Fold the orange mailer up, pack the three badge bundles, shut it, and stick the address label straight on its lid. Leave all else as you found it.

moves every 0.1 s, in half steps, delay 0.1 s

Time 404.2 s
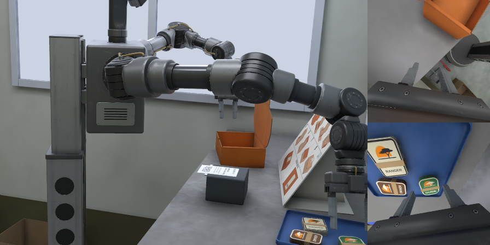C512 R604609496499593463600500498070e547525531 L554594734504596472405495469050e495509775

R498536496
R498520501
hold
hold
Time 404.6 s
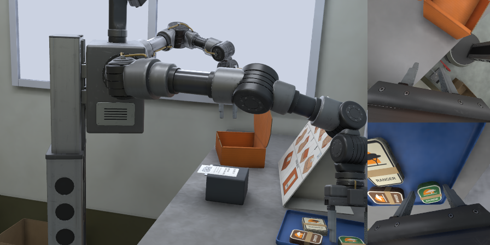C512 R604616496498593463600500497070e548532534 L554594734504596472405495469050e495509775

R500500500500502500469
hold
hold
hold
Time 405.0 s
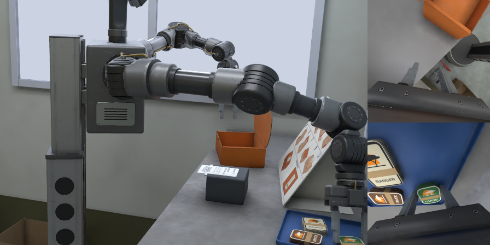C512 R604616496498593463600500496051e548533534 L554594734504596472405495469050e495509775

hold
hold
R500474500
R500450500
R500436500
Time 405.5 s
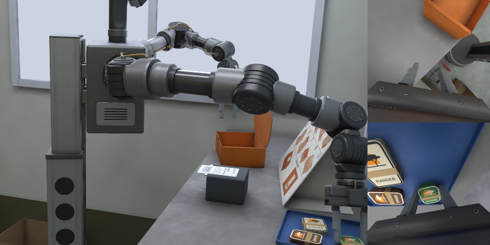C512 R605613496498593463600500496049e548529533 L555594734504596472405495469050e495509775

R494438505
R469440528e469444453
R443442553504498500500
R429438569506498499500e441426426
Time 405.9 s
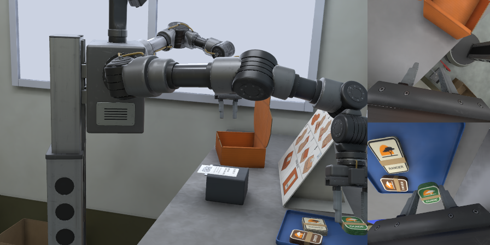C512 R601601499498593463600500496049e542518525 L555594734504596472405495469050e495509775

R422438573507500501500e448426452
R421440575505500502500e453422471
R423444576505500502500e456424481
R425446575507500501500e460428490
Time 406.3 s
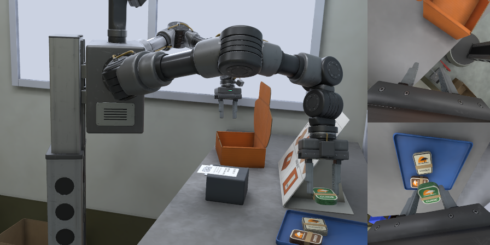C512 R588590512500594466600499497049e534507518 L554594734504596472405495469050e495509775

R423448576508500503500e463434496
R424452583508500503500e468436507
R428458590508500503500e472432520
R433468596508500503500e481442525
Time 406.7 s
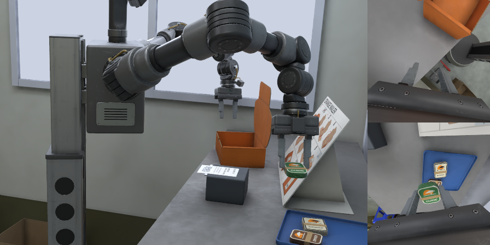C512 R571578529500596470600499498049e525490517 L554594734504596472405495469050e496509775

R435476602510500502500e490458525
R440486606510500502500e501474526
R444494606511500504500e508478531
R447498612512500503500
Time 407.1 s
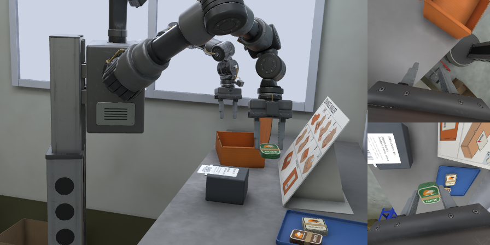C512 R560574547501597475600499498049e524484521 L554594734504596472405495469050e495509775

R450500614512500501500
R450500614512498501500
R450502614512498501500e524484560
R455506615512498503500
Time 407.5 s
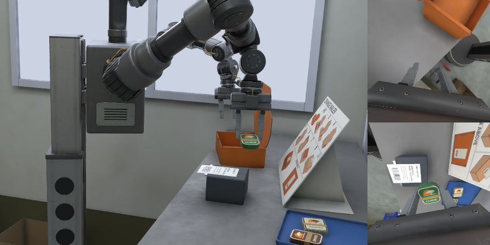C512 R549574572501598483600499499049e528480533 L554594734504596472405495469050e495509775

R462510616512500503500
R474518617512500503500
R488524614512498501500
R505534613512498501500
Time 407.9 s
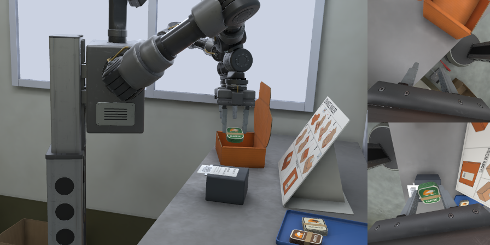C512 R543576594500599490600500500049e535480548 L554594734504596472405495469050e495509775

R520540608512500501500
R531546603513500500500
R533544593512498501500
R522530560509498500500
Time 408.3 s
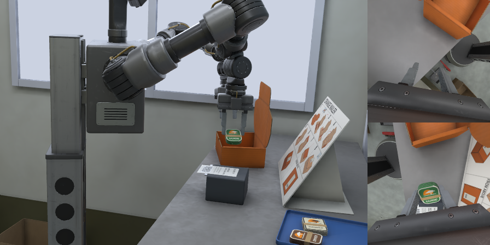C512 R546583613500600496600500500049e542486560 L554594734504596472405495469050e495509775

R510512526
hold
hold
hold
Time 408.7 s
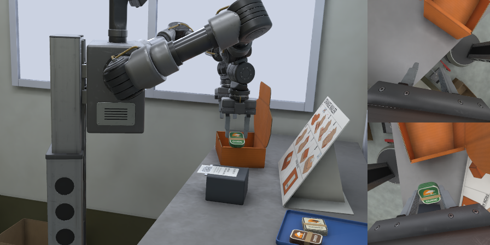C512 R549586621500600500600500501049e545489565 L554594734504596472405495469050e495509775

hold
R502504546500500500508e503500547
R505506589e504504591
R506506615e501510615
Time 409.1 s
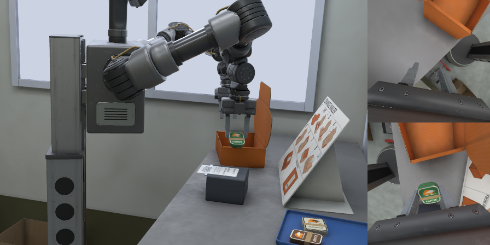C512 R549587623500600500600500501049e545490567 L554594734504596473405495469050e495509775

R505506617e496514608
R507504616500500500508
R507506612
R507506612
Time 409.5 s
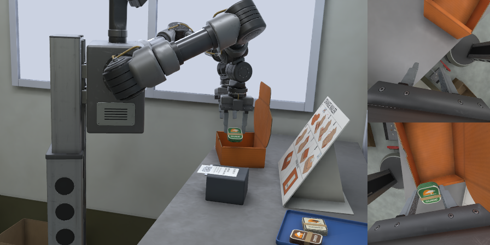C512 R551588647500600499600500501052e545492590 L554594734504596472405495469050e495509775

R508506614502502499508
R508508614e463524608
R508516609501500497500
R509540584
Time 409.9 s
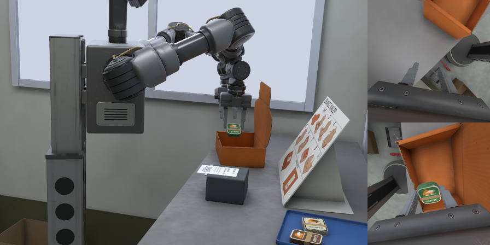C512 R552589669499600499600501500052e539497612 L554594734504596472405495469050e495509775

R512570558
R516596528
R515600508
R510574498e516566506
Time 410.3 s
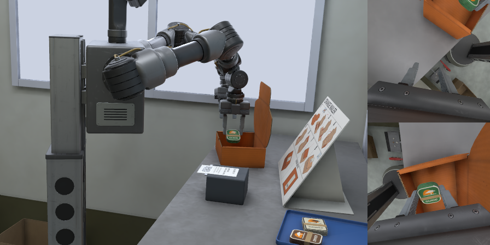C512 R555604683500600499600500501052e536513628 L554594734504596472405495469050e495509775

R505542496e513542498
R501522497
R499518498500500500500
R499520498
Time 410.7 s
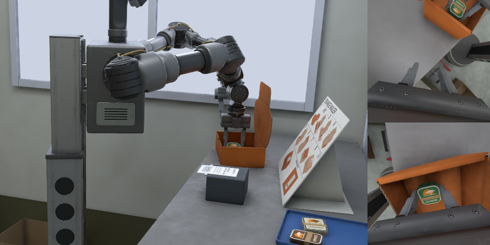C512 R556613683500600500600500501053e537519628 L554594734504596472405495469050e495509775

R499522498e507526497
hold
R501508497
hold
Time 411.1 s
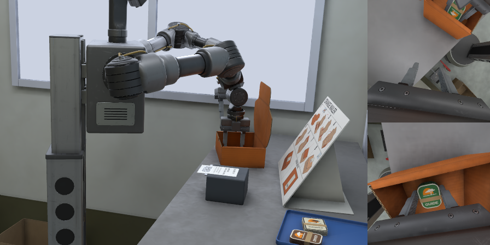C512 R555616683500600500600500501052e538522628 L554594734504596472405495469050e495509775

R501502497
hold
R501502497500500500511
hold
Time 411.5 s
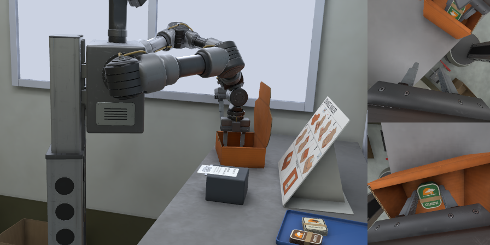C512 R555616683500600500600500501052e538522628 L554594734504596472405495469050e495509775

hold
hold
R497478499
R494438501
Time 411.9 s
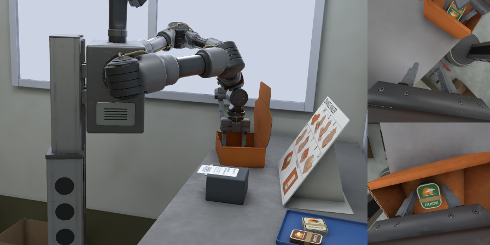C512 R556616683500600500600500501063e538522628 L554594734504596472405495469050e495509775

R490406498
R489392496
R489406477
R490430447e516438441
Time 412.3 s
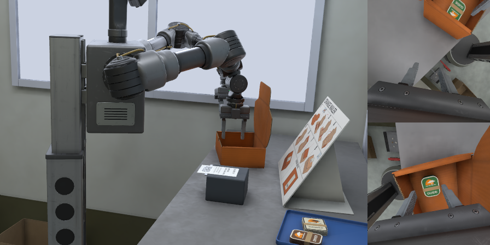C512 R554598682501600500600499501063e537508624 L554594734504596472405495469050e496509775

R493456419e532452414
R493476401e539466400
R494490394e539480395
R493494393e532484396
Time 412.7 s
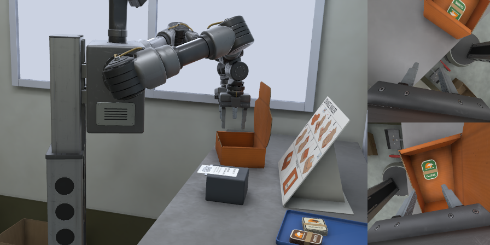C512 R552590669501600500600499501063e542502610 L554594734504596472405495469050e495509775

R493494393e526486397
R492492395e520488398
R492492395e514490398
R493494393e508490396
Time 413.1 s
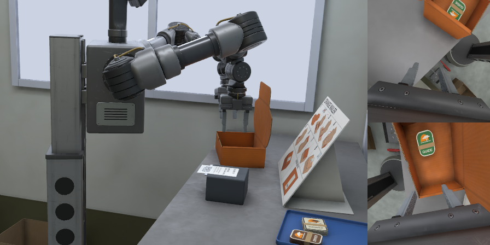C512 R551588645501600500600499501063e549498584 L554594734504596472405495469050e495509775

R493494393e502490397
R494492394e496490398
R491492393498502501503e490492396
R492490391498508501500e484494392
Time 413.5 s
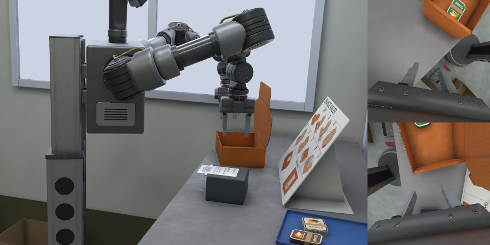C512 R549586624501600500600499501063e548496563 L554594734504596472405495469050e495509775

R493488388500512500500e471482392
R493486388501512502500e459472391
R491486387499512503505e456480393
R491486387498514501500e454494394
